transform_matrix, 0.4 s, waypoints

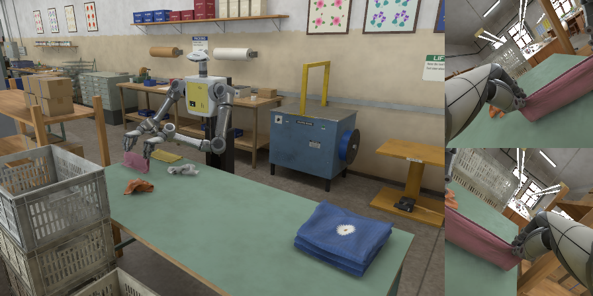R 674 -125 900, 46 1 -89, 89 0 46, 1, tips 17 39 135, 25 57 136, 9 57 137, -11 51 131. L 673 79 899, 46 0 -89, -89 0 -46, 0, tips 17 -39 135, 25 -55 136, 8 -56 137, -11 -52 132. Base. Camera 1750 1651 1600, -71 -62 -33, -65 76 -1
right matrix: -0.004 0.887 0.461 0.674 1.000 0.001 0.006 -0.125 0.005 0.461 -0.887 0.900; gripper: 0.001; thumb: 0.017 0.039 0.135; index: 0.025 0.057 0.136; middle: 0.009 0.057 0.137; ring: -0.011 0.051 0.131
left matrix: 0.004 -0.888 0.459 0.673 -1.000 -0.004 -0.001 0.079 0.003 -0.459 -0.888 0.899; gripper: 0.000; thumb: 0.017 -0.039 0.135; index: 0.025 -0.055 0.136; middle: 0.008 -0.056 0.137; ring: -0.011 -0.052 0.132
base: 0.000 0.000 0.000

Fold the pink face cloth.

right matrix: -0.002 0.866 0.500 0.634 1.000 -0.001 0.005 -0.125 0.005 0.500 -0.866 0.880; gripper: 0.000; thumb: 0.020 0.074 0.119; index: 0.020 0.035 0.127; middle: 0.006 0.043 0.130
left matrix: 0.004 -0.867 0.498 0.633 -1.000 -0.004 0.000 0.079 0.002 -0.498 -0.867 0.879; thumb: 0.021 -0.074 0.119; index: 0.020 -0.035 0.127; middle: 0.006 -0.044 0.130
